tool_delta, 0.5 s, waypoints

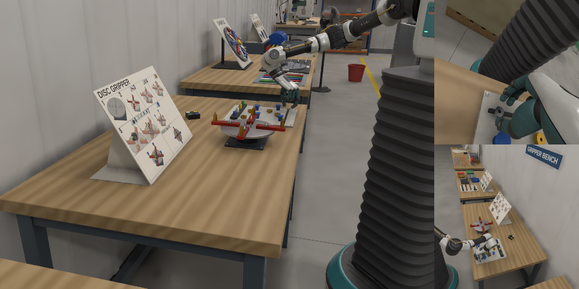R 336 469 1720, 0 100 0, 85 0 -53, 28, tips 15 25 125, 24 68 126, 6 68 125, -10 40 66, -21 39 59. Base. Camera 1327, 0 36 93, 100 -1 0

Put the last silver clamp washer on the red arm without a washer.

R500500514500500500500t500500500i500500500m500500500r500500500l500500500 B500500500
